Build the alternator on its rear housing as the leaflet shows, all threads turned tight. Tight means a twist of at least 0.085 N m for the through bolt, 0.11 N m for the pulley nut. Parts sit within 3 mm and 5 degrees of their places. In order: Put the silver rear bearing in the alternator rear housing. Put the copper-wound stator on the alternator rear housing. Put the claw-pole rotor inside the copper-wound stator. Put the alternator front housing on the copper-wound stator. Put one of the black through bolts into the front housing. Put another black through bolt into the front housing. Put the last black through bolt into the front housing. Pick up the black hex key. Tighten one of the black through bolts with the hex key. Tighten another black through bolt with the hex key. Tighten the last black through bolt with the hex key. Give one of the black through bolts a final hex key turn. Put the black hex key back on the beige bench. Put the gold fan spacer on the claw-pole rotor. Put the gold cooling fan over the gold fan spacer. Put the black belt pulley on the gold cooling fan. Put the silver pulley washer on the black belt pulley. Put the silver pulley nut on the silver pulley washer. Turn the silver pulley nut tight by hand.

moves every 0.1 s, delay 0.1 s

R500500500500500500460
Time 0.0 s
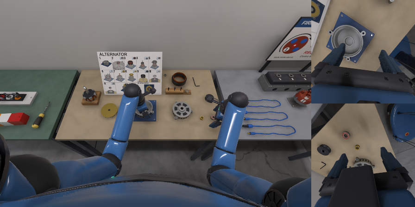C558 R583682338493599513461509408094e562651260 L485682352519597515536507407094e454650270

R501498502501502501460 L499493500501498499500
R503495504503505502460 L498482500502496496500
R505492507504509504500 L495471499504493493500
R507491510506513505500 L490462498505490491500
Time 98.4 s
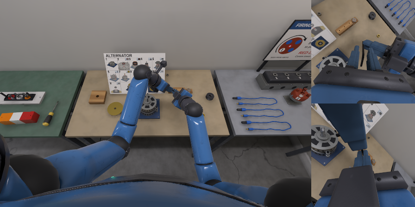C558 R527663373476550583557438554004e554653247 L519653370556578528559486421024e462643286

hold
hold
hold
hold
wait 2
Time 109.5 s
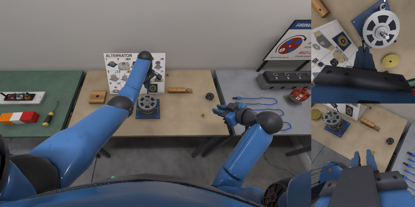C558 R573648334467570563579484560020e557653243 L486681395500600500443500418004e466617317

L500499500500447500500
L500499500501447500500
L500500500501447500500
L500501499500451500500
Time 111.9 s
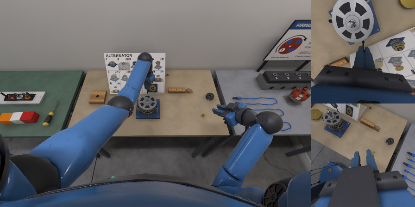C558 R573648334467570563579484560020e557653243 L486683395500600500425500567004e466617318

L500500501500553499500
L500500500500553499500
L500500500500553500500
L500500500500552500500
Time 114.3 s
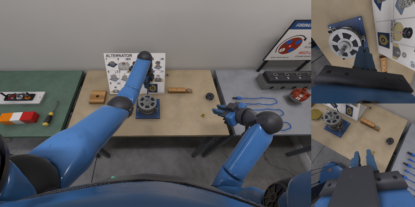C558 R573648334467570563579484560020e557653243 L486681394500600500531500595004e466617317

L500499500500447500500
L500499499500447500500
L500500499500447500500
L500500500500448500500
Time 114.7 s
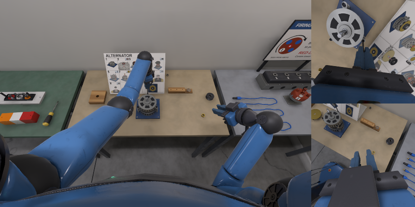C558 R573648334467570563579484560020e557653243 L486681394500600500452500588004e466618317

L500499500500448500500
L500499500500447500500
L500500499500447499500
L500500500500448499500
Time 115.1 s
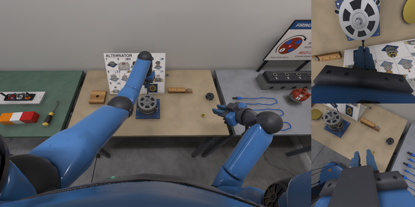C558 R573648334467570563579484560020e557653243 L486681394500600500401500515004e466618317

L500500500500448500500
L500499500500447500500
L500500499500447500500
L500500500500447500500
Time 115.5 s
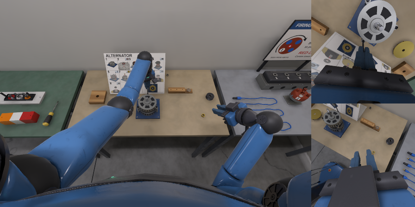C558 R573648334467570563579484560020e557653243 L486681394500600500415500447004e466618317

L500499500500447500500
L500499500500448500500
L500500500500448500500
L500500500500447500500
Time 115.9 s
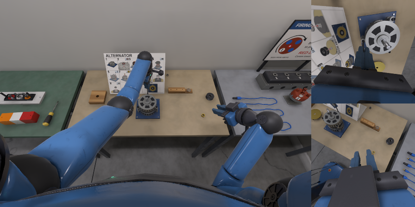C558 R573648334467570563579484560020e557653243 L486681394500600500480500402004e466617317

L500499500500447500500
L500500500500451500500
L500502499500470500500
L500503499500490500500
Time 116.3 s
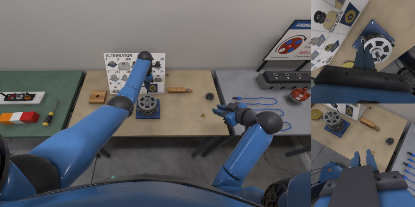C558 R573648334467570563579484560020e557653243 L486681395500600500552500414004e466617317

L500504500
L500504500500504500500
L500502500500523500500
L500501501500542499500
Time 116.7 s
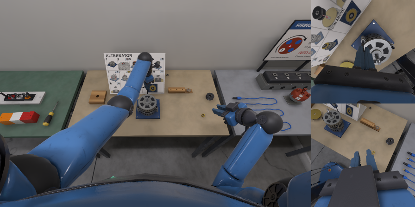C558 R573648334467570563579484560020e557653243 L486683395500600500548500412004e466617318

L500501501500551499500
L500500500501553500500
L500500500501552500500
L499500499500552500500
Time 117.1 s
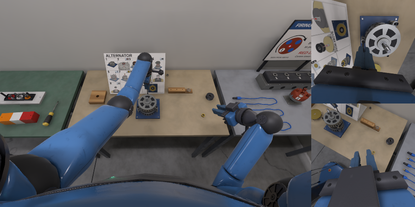C558 R573648334467570563579484560020e557653243 L486683395500600500464500407004e466617317

L499500499500553500500
L500500498500553500500
L501500498500553500500
L501500498499553500500
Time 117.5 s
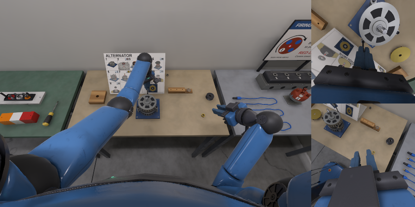C558 R573648334467570563579484560020e557653243 L486683394500600501412501453004e466618317

L502500499499552500500
L502500499499552500500
L502500500499553500500
L501500500499553500500
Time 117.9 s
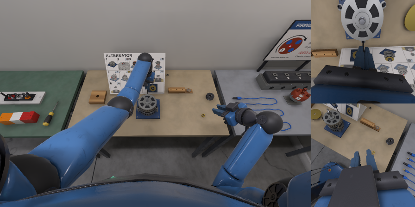C558 R573648334467570563579484560020e557653243 L486683394500600500409500541004e466617317

L501500501500553499500
L500500501500553499500
L500500501500553499500
L500500500500552499500
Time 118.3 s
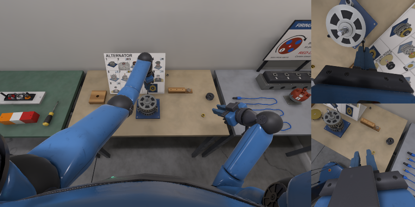C558 R573648334467570563579484560020e557653243 L486683395500600500458500591004e466617318

L500500500500552500500
L501500499501553500500
L501500499501553499500
L500500500500553499500
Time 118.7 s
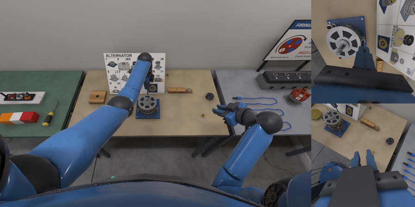C558 R573648334467570563579484560020e557653243 L486683394500600500537500593004e466617317

L500500500500553500500
L501500500500553500500
L501500500500552500500
L501500500500549500500
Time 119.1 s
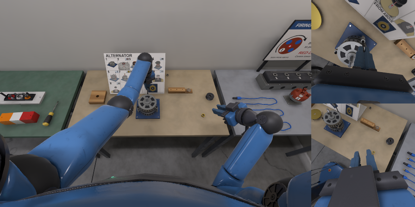C558 R573648334467570563579484560020e557653243 L486683395500600500596500527004e466617318

L500500500500530499500
L500500500500510499500
hold
hold
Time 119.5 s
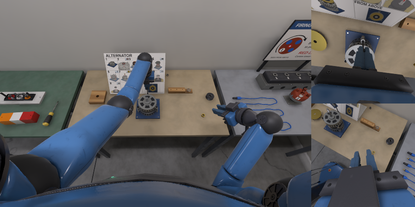C558 R573648334467570563579484560020e557653243 L486683395500600500600500500004e466617318

L500496500
L500492500500496500500
L500494500500477500500
L500498499500458500500
L500499499500449500500
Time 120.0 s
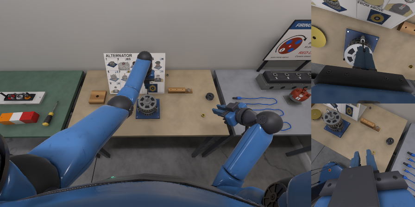C558 R573648334467570563579484560020e557653243 L486681395500600500597500525004e466617317

L500500499500448500500
L500500500500448500500
L500500500500447500500
L500499500499447500500
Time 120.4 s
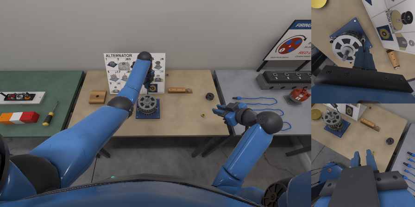C558 R573648334467570563579484560020e557653243 L486681394500600500558500581004e466618317

L500499499499448500500
L500499500500448500500
L500500500500447500500
L500500499500447500500
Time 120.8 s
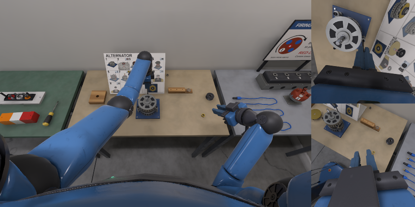C558 R573648334467570563579484560020e557653243 L486681394500600500481500598004e466617317

L500500499500447500500
L500500500500448500500
L500499500500448500500
L500499500500447500500
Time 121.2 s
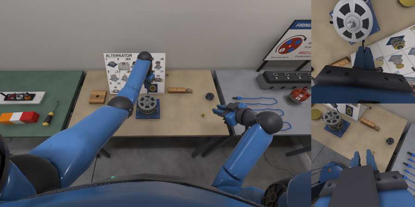C558 R573648334467570563579484560020e557653243 L486681394500600500415500553004e466618317

L500500500500447500500
L500500500500447500500
L500499499500447500500
L500499500500447500500
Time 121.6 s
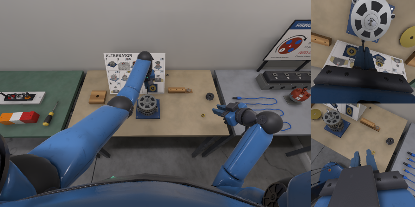C558 R573648334467570563579484560020e557653243 L486681394500600500406500465004e466618317

L500500500500448500500
L500500500500448500500
L500500500500447500500
L500499500500447500500
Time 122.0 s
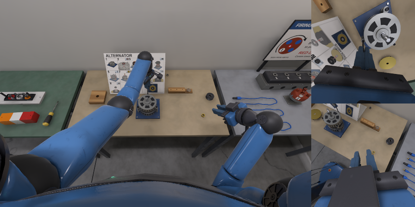C558 R573648334467570563579484560020e557653243 L486681394500600500451500413004e466617317

L500499500500447500500
L500499500500448500500
L500500500500451500500
L500502499500470500500
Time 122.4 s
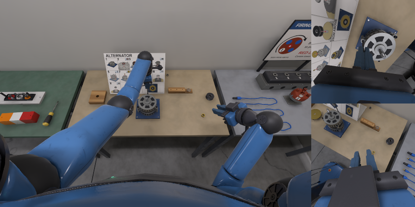C558 R573648334467570563579484560020e557653243 L486681395500600500539500408004e466617318

L500503499501490500500
L500504500
L500504500500504500500
L500502501500522500500
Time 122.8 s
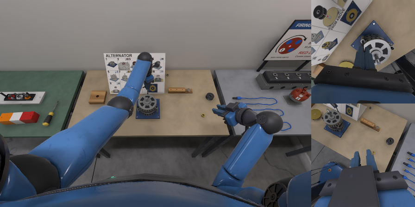C558 R573648334467570563579484560020e557653243 L486683395500600500554500416004e466617317

L500502501500542500500
L500502501500551499500
L500502501500553499500
L500502500500554500500
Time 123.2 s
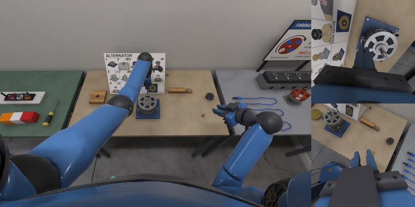C558 R573648334467570563579484560020e557653243 L486683395500600500504500400004e466617318

L499502499500554500500
L500502499500553500500
L500502498500553500500
L501502498500553500500
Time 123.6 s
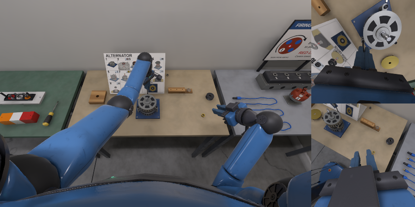C558 R573648334467570563579484560020e557653243 L486683395500600500430500428004e466617318

L501502498500553500500
L501502499499554499500
L502502499499554499500
L502502500499553500500
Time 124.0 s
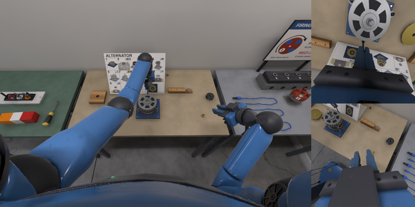C558 R573648334467570563579484560020e557653243 L486683395500600501400500502004e466618317

L502502500500553500500
L501502501500553499500
L500502501500554499500
L500502501500554499500
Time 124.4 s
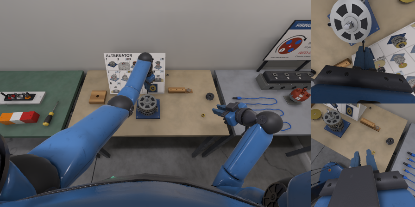C558 R573648334467570563579484560020e557653243 L486683395499600500432500573004e466617318

L500502500500553499500
L500502500500553500500
L501502499500553500500
L501502499500554499500
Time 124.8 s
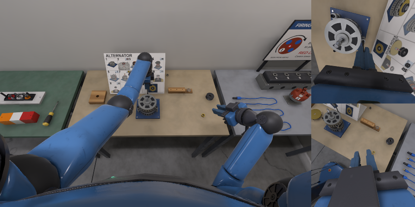C558 R573648334467570563579484560020e557653243 L486683395500600500517500599004e466617318

L500502500500554499500
L500502500500553499500
L501502500500553500500
L501502500500553500500
